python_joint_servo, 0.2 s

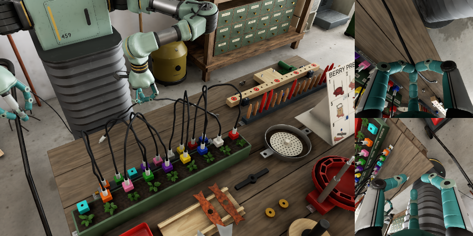R joints 104 61 -87 122 -111 109 16, 412 -260 299, 8 15 -99, -97 -20 -11, 37, tips 0 -26 147, 23 14 147, -23 13 147. L joints 86 36 -97 129 -131 102 -122, 369 133 139, 0 1 -100, -100 6 0, 2, tips 0 12 132, 5 -4 132, -6 -5 131. Torso joints 368. Base. Camera 1104 -151 802, -62 36 -70, 51 86 0
right.servo_j([1.817, 1.068, -1.520, 2.136, -1.941, 1.899, 0.273])
right.gripper.move(0.037)
right.move_thumb(0.000, -0.026, 0.147)
right.move_index(0.023, 0.014, 0.147)
right.move_middle(-0.023, 0.013, 0.147)
left.servo_j([1.504, 0.636, -1.696, 2.256, -2.280, 1.789, -2.124])
left.gripper.move(0.002)
left.move_thumb(0.000, 0.012, 0.132)
left.move_index(0.005, -0.004, 0.132)
left.move_middle(-0.006, -0.005, 0.131)
torso.move(0.368)
base.move(0.000, 0.000, 0.000)

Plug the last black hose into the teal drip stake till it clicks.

right.servo_j([1.820, 1.067, -1.523, 2.131, -1.937, 1.900, 0.247])
right.move_middle(-0.023, 0.014, 0.147)
left.servo_j([1.623, 0.591, -1.614, 2.234, -2.138, 1.861, -2.148])
left.gripper.move(0.000)
left.move_thumb(0.000, 0.005, 0.128)
left.move_index(-0.003, 0.002, 0.125)
left.move_middle(0.000, 0.000, 0.126)
